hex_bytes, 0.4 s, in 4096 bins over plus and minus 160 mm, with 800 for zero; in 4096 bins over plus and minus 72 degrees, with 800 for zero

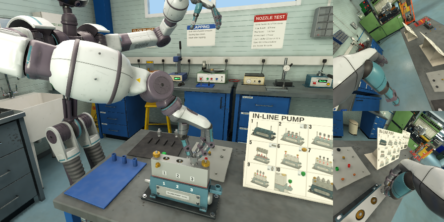R 83 334 577, 1 100 -1, 100 -1 5, 8, tips 21 42 154, 34 72 155, 9 70 153. L 216 -92 1193, -1 100 0, -99 -1 10, 119, tips 21 14 152, 30 -130 154, 6 -130 154. Base. Camera 540, -1 32 95, 100 3 0

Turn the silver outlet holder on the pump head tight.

8068057FC8037F98D0E2980680D7F68008008007FB81D806800800800800800800000800800800800800800800800800800800800
